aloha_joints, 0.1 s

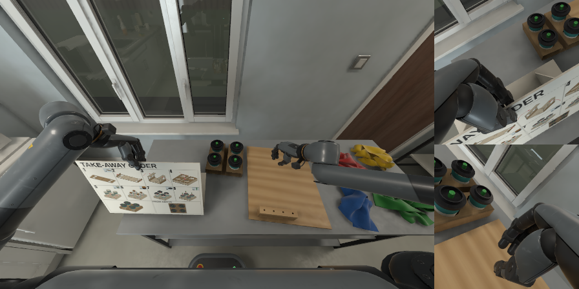R joints 45 93 -83 123 26 -21 65, 515 -280 176, 5 5 -100, 93 35 7, 19, tips 17 29 123, 25 64 125, 6 65 125, -13 40 66. L joints -2 61 10 139 76 -96 44, 403 267 308, -40 -24 -88, -92 10 39, 0, tips 17 -39 124, 24 -54 124, 6 -53 125, -13 -53 120. Torso joints 811. Base. Head 0 49. Camera 129 0 724, 66 0 -75, 0 -100 0
[-0.040, 1.059, 0.166, 2.420, 1.334, -1.673, 0.770, 0.00, 0.017, -0.039, 0.124, 0.024, -0.054, 0.124, 0.006, -0.053, 0.125, -0.013, -0.053, 0.120, 0.789, 1.630, -1.445, 2.140, 0.455, -0.359, 1.141, 0.19, 0.017, 0.029, 0.123, 0.025, 0.064, 0.125, 0.006, 0.065, 0.125, -0.013, 0.040, 0.066, 0.811, 0.000, 0.000, 0.000, 0.001, 0.849]

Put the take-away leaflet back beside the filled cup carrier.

[0.033, 1.060, 0.058, 2.444, 1.308, -1.654, 0.840, 0.00, 0.020, -0.059, 0.116, 0.023, -0.044, 0.120, 0.006, -0.046, 0.121, -0.013, -0.053, 0.120, 0.789, 1.631, -1.445, 2.139, 0.454, -0.356, 1.141, 0.20, 0.017, 0.029, 0.123, 0.025, 0.064, 0.125, 0.006, 0.064, 0.125, -0.013, 0.040, 0.067, 0.811, 0.000, 0.000, 0.000, -0.001, 0.850]
